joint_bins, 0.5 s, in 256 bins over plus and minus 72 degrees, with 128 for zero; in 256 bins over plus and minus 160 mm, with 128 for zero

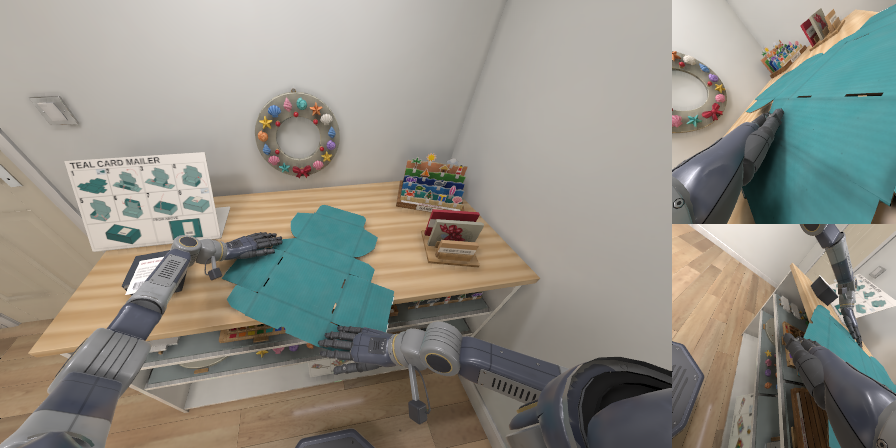R joints 87 58 -134 120 51 -34 -22, 302 -106 781, 10 7 -99, 40 91 11, 31, tips 55 104 74, 27 144 97, 5 156 98, -17 146 95, -39 121 88. L joints 26 58 -56 29 103 -59 -85, 664 171 790, 15 -26 -95, -48 82 -30, 28, tips 55 -105 73, 26 -143 97, 5 -152 104, -18 -145 97, -40 -123 85. Torso joints 561. Base. Camera 114 -13 1429, 74 -11 -67, -15 -99 0

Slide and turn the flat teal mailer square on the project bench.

136 120 130 139 112 116 145 73 128 128 128 128 128 128 128 127 129 128 128 128 128 128 128 123 127 132 122 132 129 122 76 129 129 128 128 128 128 127 130 131 128 128 128 128 128 128 128 128 128 128
